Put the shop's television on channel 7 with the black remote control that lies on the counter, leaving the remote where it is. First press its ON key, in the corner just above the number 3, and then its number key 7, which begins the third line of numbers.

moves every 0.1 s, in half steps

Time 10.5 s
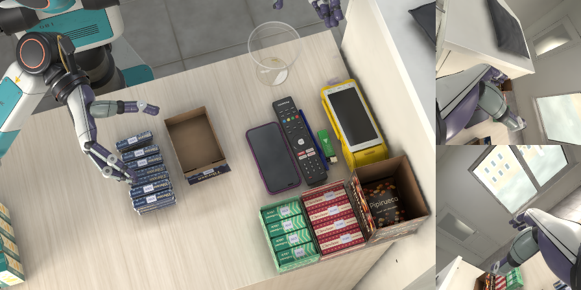C570 R462770350595518475474504404093t515490622i521603619m504605623r487605619l472601598e371811349 L532768407494510401410456501093t515510622i521397619m504395623r487394619l472398598e538819491

hold
R499496502e506508500 L499496502
R499486502e524514505 L499486502e502492492
R499474502e533512508 L499474502e503480489
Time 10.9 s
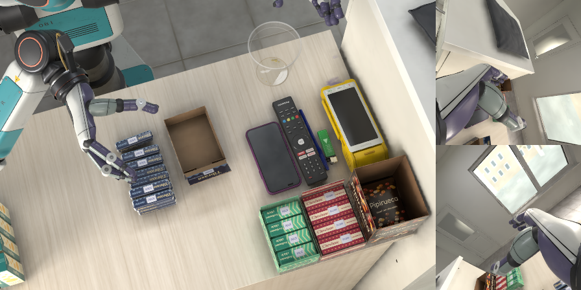C570 R462768350595518475474504403093t515490622i521603619m504605623r487605619l472601598e373812349 L532765407494510401410456501093t515510622i521397619m504395623r487394619l472398598e539818490

R499464502e534504510 L499464502e503470490
R499456502e536496513 L499456502e502460492
R499448502e535486515 L498448501e502452492
R499452502e529482515 L498452501e502454494
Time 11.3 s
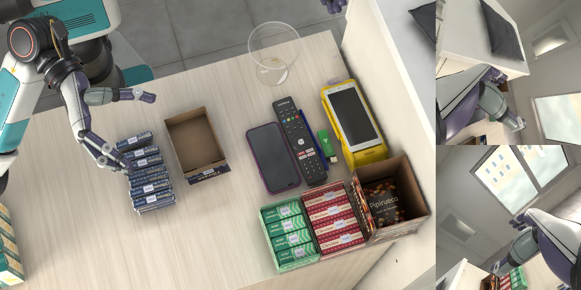C570 R462758350595519475474504403093t515490622i521603619m504605623r487605619l472601598e381811352 L531755407494510401410456501093t515510622i521397619m504395623r487394619l472398598e539810488

R500454500e523480513 L500454500e501456498
R500456500e519478512 L500456500e501460498
R500456500e519476512 L499454502e501458498
R500458500e517478512 L499458502e501462498
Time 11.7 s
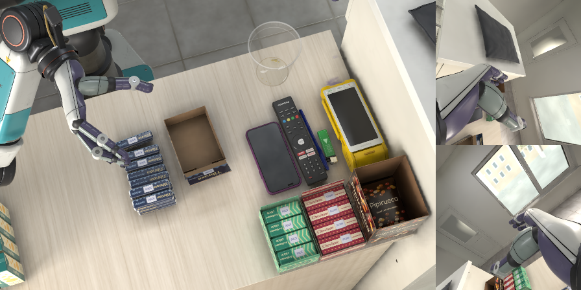C570 R462748350595518475474504403093t515490622i521603619m504605623r487605619l472601598e386806355 L532746408494510401410456501093t515510622i521397619m504395623r487394619l472398598e539800487

R500460500e517478512 L500460500e501462498
R500462500e516478511 L500462500e501464498
R498462499e516478511 L500460500e501464498
R499460502e517478512 L498460499e501462498
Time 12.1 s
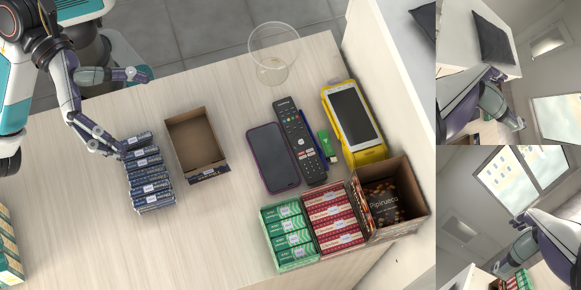C570 R462740350595518475474504403093t515490622i521603619m504605623r487605619l472601598e390801357 L532737407494510401410456501093t515510622i521397619m504395623r487394619l472398598e540791487

R499462502e517476513 L498462499e501464498
R500458500e521476515 L500458500e501462496
R500456500e525476516 L500456500e501460496
R500460500e526478518 L499458502e501462496
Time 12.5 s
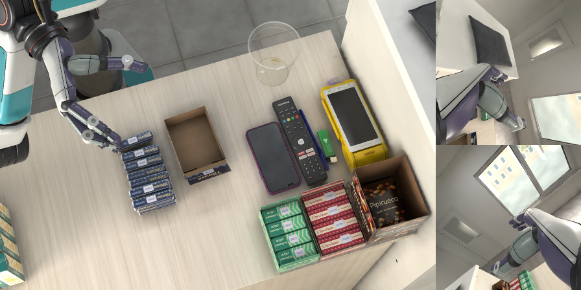C570 R462731350595518475474504403093t515490622i521603619m504605623r487605619l472601598e394795361 L532728407494510401410456501093t515510622i521397619m504395623r487394619l472398598e540782486

R500464500e527482521 L499462502e500468492
R500470500e527488523 L500470500e501476490
R500480500e529498523 L500482500e501486490
Re525508520 Le500498492
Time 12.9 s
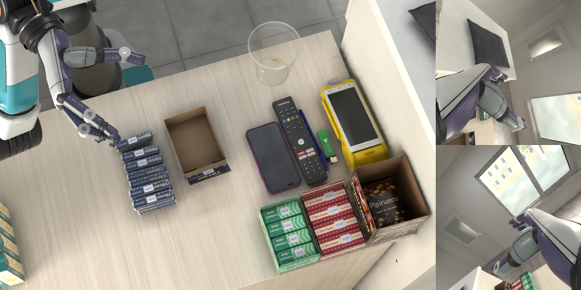C570 R462726350595518475474504403093t515490622i521603619m504605623r487605619l472601598e400793366 L532723407494510401410456501093t515510622i521397619m504395623r487394619l472398598e540777484

hold
hold
hold
hold
Rt501500500i500501500
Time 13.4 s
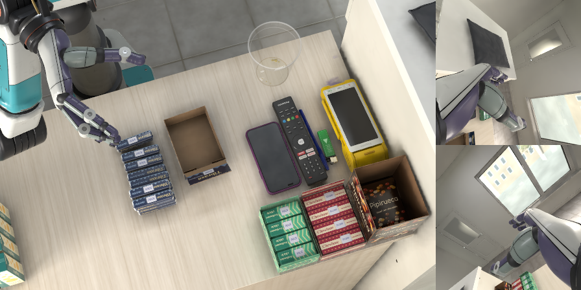C570 R462726350595518475474504404093t515490622i521603619m504605623r487605619l472601598e402793367 L532723407494510401410456501093t515510622i521397619m504395623r487394619l472398598e540777484

Rt520507502i501507497m500504499r500501500
Rt548538497i502517492m500515496r499508497l499502499
Rt558568480i504529481m500526490r497521488l495508494
Rt537588460i504527480m500532483r496529479l492514489
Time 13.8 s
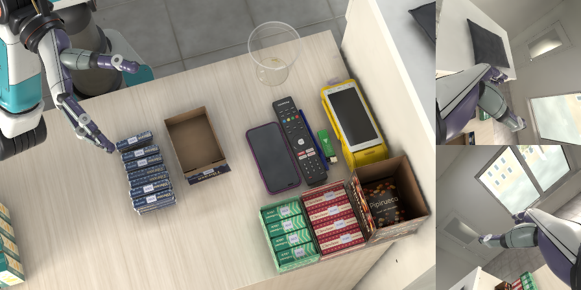C570 R462726350595518475474504404075t571535614i524626607m504625617r486619613l469606595e402793367 L532723407494510401410456501093t515510622i521397619m504395623r487394619l472398598e540777484

Rt497582454i503518484m501525484r496528476l491515486
Rt479553468i502507493l494509490
Rt481523486m500506495
Rt491503501i497489510m500495504r499500500
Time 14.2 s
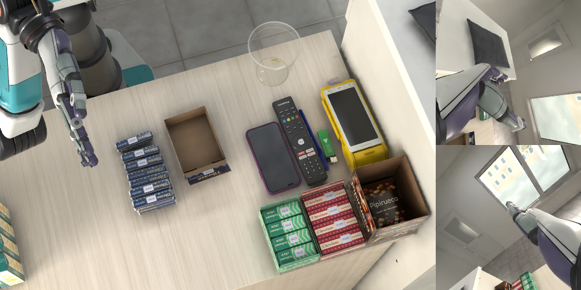C570 R462725350595518475474504404024t559602575i527637596m504644603r483642593l462618584e402793367 L532723407494510401410456501093t515510622i521397619m504395623r487394619l472398598e540777484

Rt496487509i491460525m499460519r501478518l499493507
Rt489472513i491431525m500414509r504429523l504462519
Rt478460507i495427513m502405481r507403498l513430508
Rt470457496i499453501r508415467l518426483
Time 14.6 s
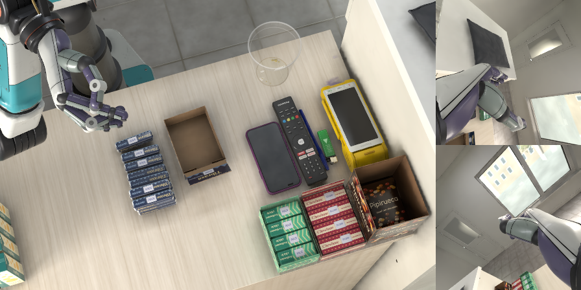C570 R462726350595518475474504404000t541571587i517565623m505552608r488559611l473567601e402793367 L532723407494510401410456501093t515510622i521397619m504395623r487394619l472398598e540777484

Rt476471494l511451472
Rt486482495i500494499m501493491l507481480
Rt494494497m500496493r501497492l505496490
R500502500t499498499m500497494r500499497l503498494
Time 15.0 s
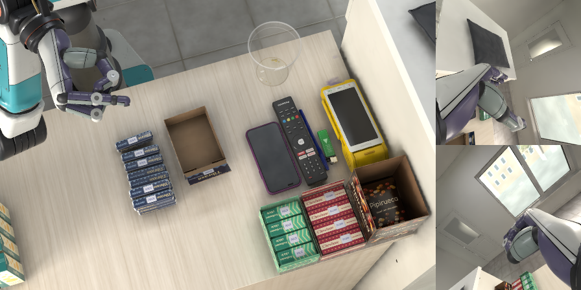C570 R462726350595518475474504404000t523546582i517554620m506537590r492532579l479533574e402793367 L532723407494510401410456501093t515510622i521397619m504395623r487394619l472398598e540777484

R508512500496498505500t498498499i500497499e482502490
R518526501491494510500l501499498e462502482
R533550502487490517500t498499498i501497499e437506473 L498498499
R547572504485488521500e425504471
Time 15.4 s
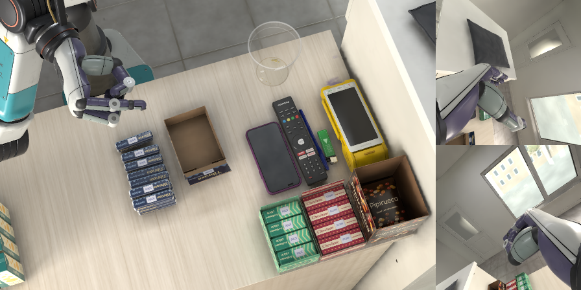C570 R468734350594526478479494402000t522545580i518550619m506536587r491532578l481532571e394794363 L532723407494510401410456501093t515510622i521397619m504395623r487394619l472398598e540777484

R553582505483488522500i500499500e423490471
R554584508483488522500i500499500e433482474
R554584508483488522500e464498489
R554582508483486522500e489514503
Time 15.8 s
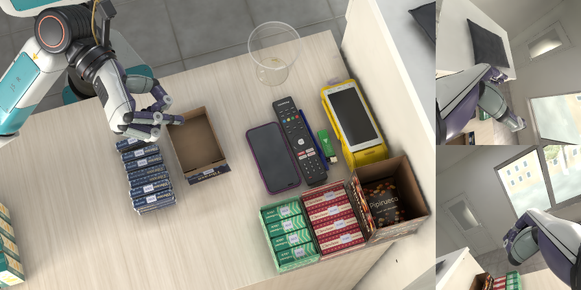C570 R480753352591538482490478403000t521545580i518550619m506536587r491532578l481532571e381792359 L532723407494510401410456501093t515510622i521397619m504395623r487394619l472398598e540777484

R556584508485486523500e500522508
R553582510483488522500e504518507
R553582510483488522500e508514507
R553582510483488522500e512512508
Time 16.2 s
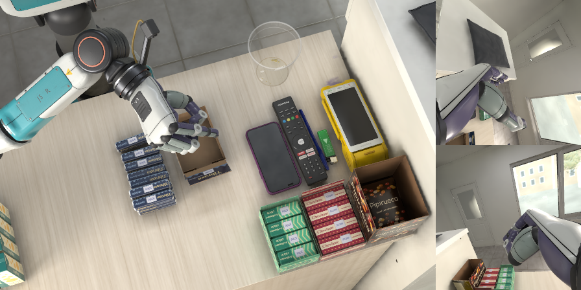C570 R492772354584551484504465406000t521545580i518550619m506536587r491532578l481532571e382797360 L532723407494511401410456501093t515510622i521397619m504395623r487394619l472398598e540777484

R553582510483488522500e516510509
R553582510483488522500e519506508
R553582512483488522500
R553582512483488522500
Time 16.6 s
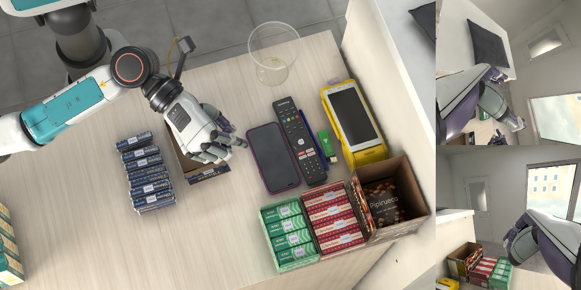C570 R504791356576563484519455413000t521545580i518550619m506536587r491532578l481532571e386799362 L532723407494511401410456501093t515510622i521397619m504395623r487394619l472398598e540777484

R553582512483488522500
R553582512483488522500e534500512
R553582512483488522500e538480507
R553582510483488522500e543474509
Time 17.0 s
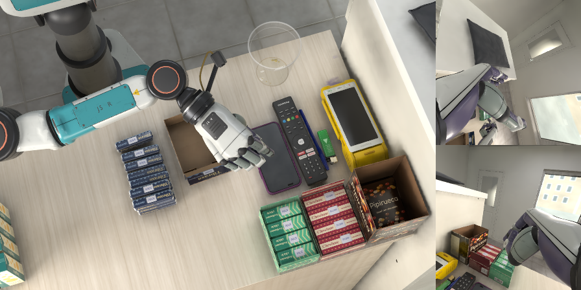C570 R516810358566573481535448422000t521545580i518550619m506536587r491532578l481532571e394798365 L532723407494510401410456501093t515510622i521397619m504395623r487394619l472398598e540777484

R553582510485488523500
R551584511485488523500
R551584511483488522500
R549582511483488522500e551526545
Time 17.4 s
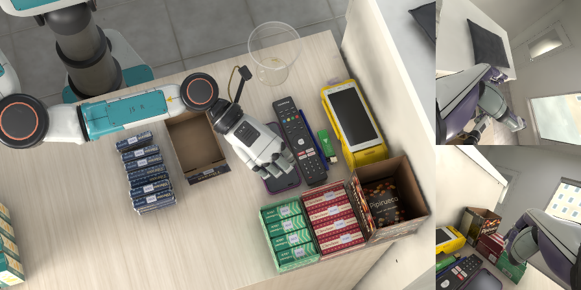C570 R527829360555580477551446433000t521545580i518550619m506536587r491532578l481532571e405798371 L532723407494511401410456501093t515510622i521397619m504395623r487394619l472398598e540777484

R545574511483488522500e546528547
R537562509484490520500e543522544
R524542505488492513500e528518533
R511526503493496508500e514516523
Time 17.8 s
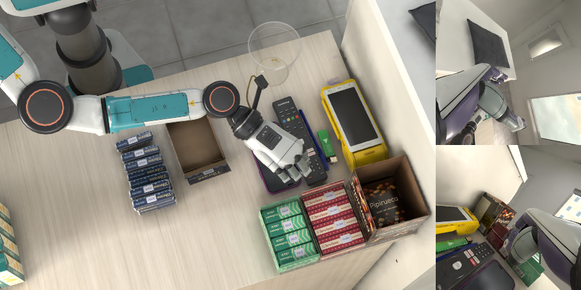C570 R534842362546584472562447442000t521545580i518550619m506536587r491532578l481532571e414803380 L532723407494510401410456501093t515510622i521397619m504395623r487394619l472398598e540777484

R504512501
hold
hold
hold
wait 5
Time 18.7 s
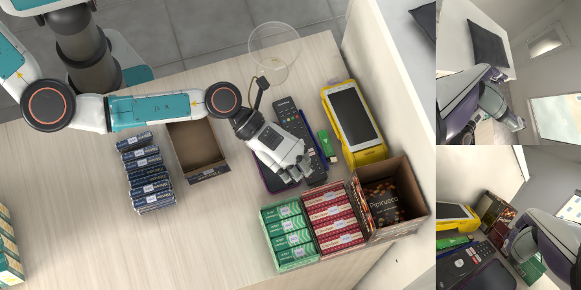C570 R534843362545585471562447442000t521545580i518550619m506536587r491532578l481532571e415805382 L532723407494510401410456501093t515510622i521397619m504395623r487394619l472398598e540777484

R506512500500498500500
R513528498
R515534500
R510534501
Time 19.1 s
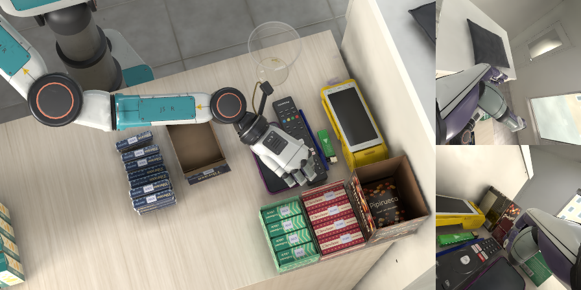C570 R537849361545585472563447443000t521545580i518550619m506536587r491532578l481532571e417806385 L532723407494510401410456501093t515510622i521397619m504395623r487394619l472398598e540777484

R504528501
R500520500
R500514500
R498514499
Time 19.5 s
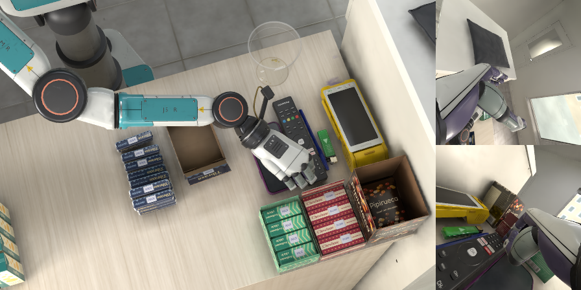C570 R537854361545585472563447443000t521545580i518550619m506536587r491532578l481532571e419808388 L532723407494510401410456501093t515510622i521397619m504395623r487394619l472398598e540777484

R498512501
R499508502
R500506500
R500502500
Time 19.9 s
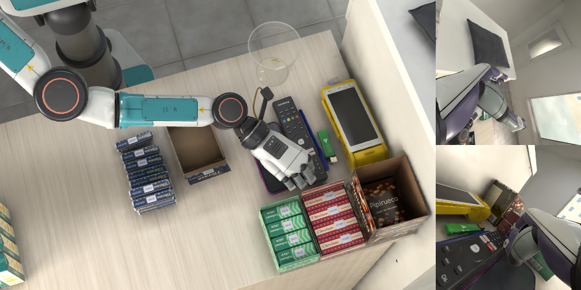C570 R537855362546584472563447443000t521545580i518550619m506536587r491532578l481532571e419809389 L531723407494510401410456501093t515510622i521397619m504395623r487394619l472398598e540777484

R500490500
R500476500500498500500e497484482
R504468516498486499500
R508470530497474497500
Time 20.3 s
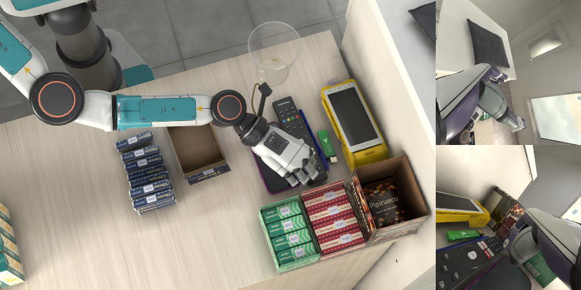C570 R538850364548584474567446448000t521545580i518550619m506536587r491532578l481532571e418806386 L532723407494510401410456501093t515510622i521397619m504395623r487394619l472398598e540777484

R510482536497472495500e483504487
R508494530499474496500e486516498
R508500523499480496500e491514502
R504504516499488496500
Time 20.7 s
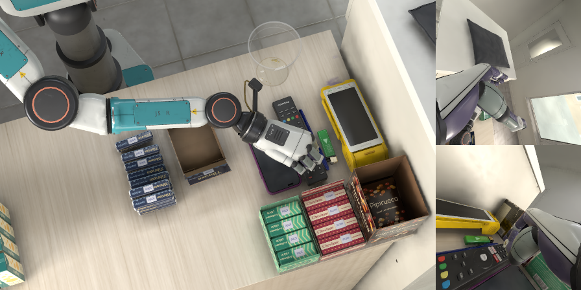C570 R540848370554582482573443461000t521545580i518550619m506536587r491532578l481532571e415808385 L532723407494510401410456501093t515510622i521397619m504395623r487394619l472398598e540777484

R502504509501494498500
hold
hold
hold
R498512499
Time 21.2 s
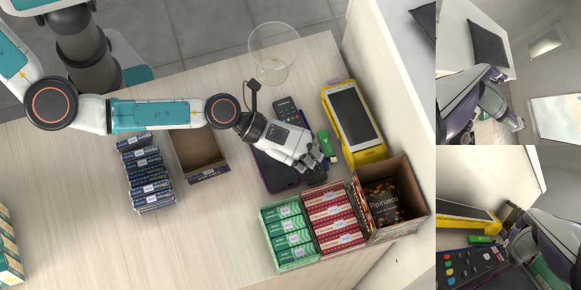C570 R540849371555582483573443462000t521545580i518550619m506536587r491532578l481532571e415809385 L532723407494510401410456501093t515510622i521397619m504395623r487394619l472398598e540777484

R498526499
R500526500
R500516500
R499510502
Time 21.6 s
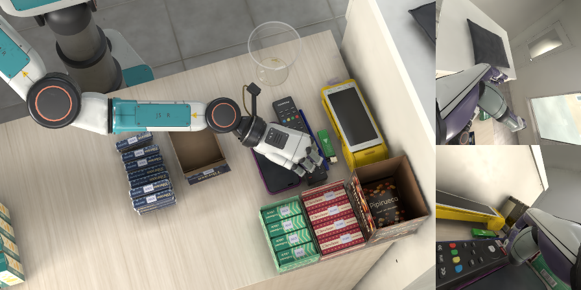C570 R540854371555582483573443462000t521545580i518550619m506536587r491532578l481532571e415811387 L532723407494510401410456501093t515510622i521397619m504395623r487394619l472398598e540777484

R499508502
R500506500
R500502500
R500490500
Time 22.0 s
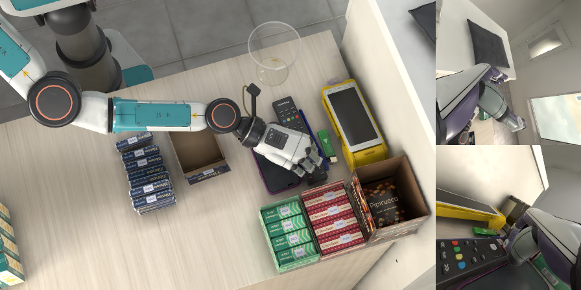C570 R540855371555582483573443462000t521545580i518550619m506536587r491532578l481532571e415812388 L532723407494510401410456501093t515510622i521397619m504395623r487394619l472398598e540777484

R500474500
R498460501
R491448503e487472467
R472434508e471466450
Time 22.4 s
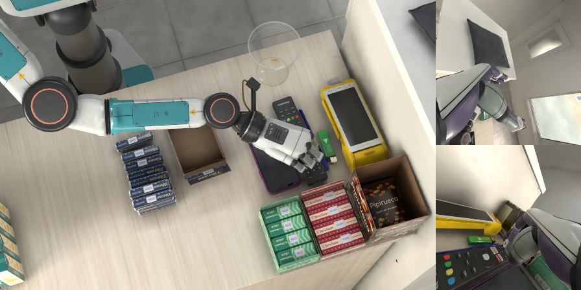C570 R539847371555582483573443462000t521545580i518550619m506536587r491532578l481532571e414808383 L532723407494510401410456501093t515510622i521397619m504395623r487394619l472398598e540777484

R456422514
R440424519500498500500
R430432525
R430446525e444482458
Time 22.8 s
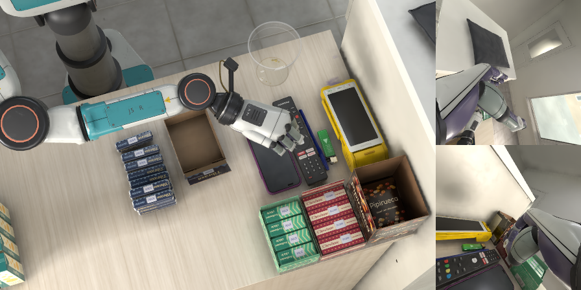C570 R527831375555582483573443462000t521545580i518550619m506536587r491532578l481532571e402803371 L532723407494510401410456501093t515510622i521397619m504395623r487394619l472398598e540777484

R439458523e453484467
R456472516e466490479
R472484508e481494488
R486492504
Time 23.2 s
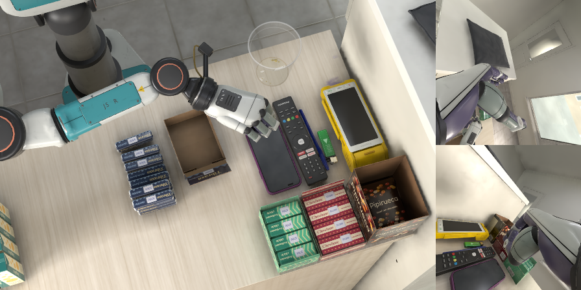C570 R517824378555582483573443462000t521545580i518550619m506536587r491532578l481532571e394800366 L532723407494510401410456501093t515510622i521397619m504395623r487394619l472398598e540777484

hold
hold
hold
Rt499500502i499503501m500501501
Rt499498513i499516504m500505507r500501506l500501501
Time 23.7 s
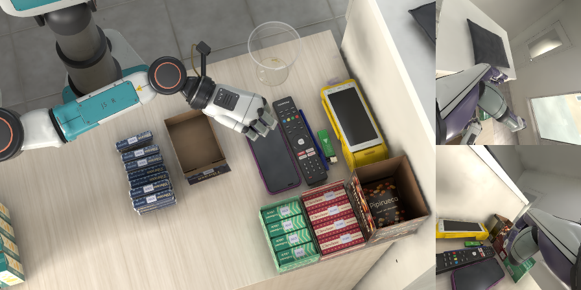C570 R516824379555582484573443462000t521545581i517551620m506536587r491532578l481532571e394800366 L532723407494510401410456501093t515510622i521397619m504395623r487394619l472398598e540777484

Rt496480535i500530504m498525528r498512526l498505513
Rt495458539i501546499m498544534r496536541l494525531
Rt495448528i503535498m498556527r497563535l490551531
Rt497461510i504524496m500541511r498561516l493562514
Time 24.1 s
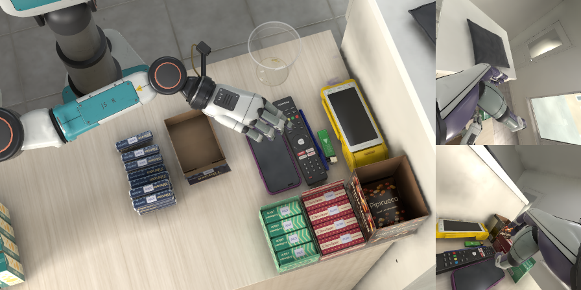C570 R516824379555582484573443462074t516502623i519596621m504585623r488577622l473566605e394800366 L532723407494510401410456501093t515510622i521397619m504395623r487394619l472398598e540777484

Ri503510497m500525501r499540501l497541501
Rm500513499r500517497l501522494
Rl501509496
Rr500503499l500506497
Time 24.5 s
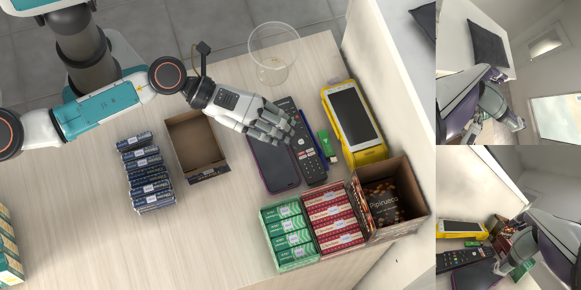C570 R516824379555582484573443462093t515491622i521603619m504604623r487604620l472600599e394800366 L532723407494510401410456501093t515510622i521397619m504395623r487394619l472398598e540777484

Rt500499500m500502500
Rr500501500
hold
hold
hold
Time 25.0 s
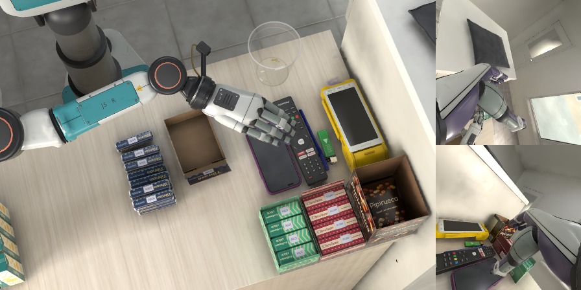C570 R516824379555582484573443462093t515490622i521603619m504605623r487606619l471601598e394800366 L532723407494510401410456501093t515510622i521397619m504395623r487394619l472398598e540777484

hold
hold
hold
hold
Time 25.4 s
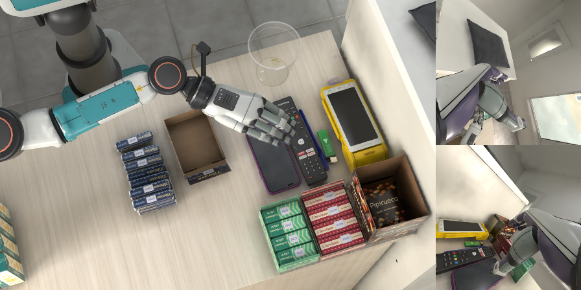C570 R516824379555582484573443462093t515490622i521603619m504605623r487606619l471601598e394800366 L532723407494510401410456501093t515510622i521397619m504395623r487394619l472398598e540777484

hold
hold
hold
hold
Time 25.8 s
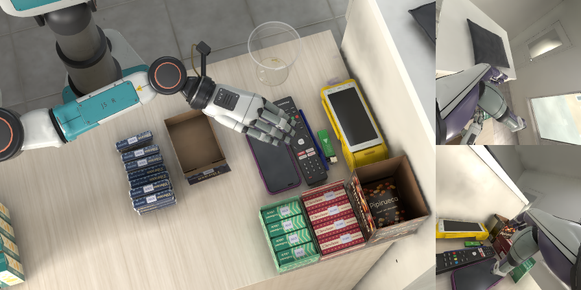C570 R516824379555582484573443462093t515490622i521603619m504605623r487606619l471601598e394800366 L532723407494510401410456501093t515510622i521397619m504395623r487394619l472398598e540777484

done
